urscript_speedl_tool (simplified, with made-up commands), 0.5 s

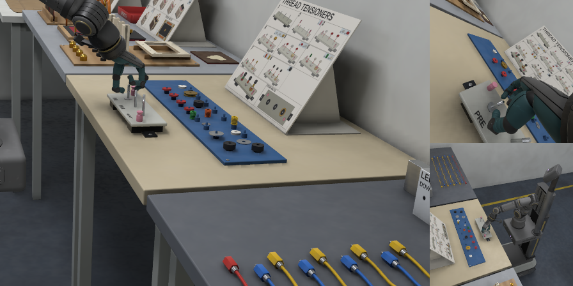R -165 428 1644, 4 100 3, 80 -5 60, 16, tips 14 19 91, 14 59 92, 6 37 60. Base. Camera 470, 3 31 95, 100 -8 0

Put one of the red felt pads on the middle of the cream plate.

speedl(in_tool([0.020, 0.167, -0.052, 0.02, -0.01, 0.16]), a=5)
rq_move(191)
set_thumb([-0.002, -0.007, 0.000])
set_index([-0.002, 0.006, -0.001])
set_middle([0.000, 0.000, 0.002])
set_base([0.000, 0.000, 0.000])
